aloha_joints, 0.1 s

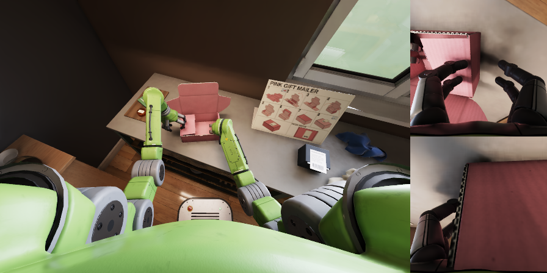R joints -17 -13 41 72 148 82 81, 575 -78 18, 54 2 -84, -6 100 -2, 5, tips 19 -16 129, 18 5 127, -18 5 129, -18 -16 128. L joints 3 1 46 66 66 -138 -31, 543 164 88, 8 -22 -97, -6 97 -23, 52, tips 18 42 144, 18 -26 140, -18 -40 144, -18 42 144. Torso joints 718. Base. Head 0 60. Camera 93 3 748, 50 0 -87, 0 -100 0
[0.046, 0.015, 0.804, 1.146, 1.160, -2.416, -0.541, 0.42, 0.018, 0.042, 0.144, 0.018, -0.026, 0.140, -0.018, -0.040, 0.144, -0.018, 0.042, 0.144, -0.302, -0.229, 0.720, 1.261, 2.582, 1.426, 1.418, 0.04, 0.019, -0.016, 0.129, 0.018, 0.005, 0.127, -0.018, 0.005, 0.129, -0.018, -0.016, 0.128, 0.718, 0.000, 0.000, 0.000, 0.002, 1.049]

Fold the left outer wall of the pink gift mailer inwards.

[-0.016, 0.028, 0.755, 1.171, 1.081, -2.313, -0.557, 0.56, 0.018, 0.042, 0.144, 0.018, -0.046, 0.144, -0.018, -0.043, 0.144, -0.018, 0.042, 0.144, -0.296, -0.227, 0.696, 1.252, 2.616, 1.387, 1.432, 0.00, 0.019, -0.001, 0.121, 0.018, -0.011, 0.116, -0.018, -0.018, 0.113, -0.018, 0.004, 0.116, 0.717, 0.000, 0.000, -0.001, 0.002, 1.049]
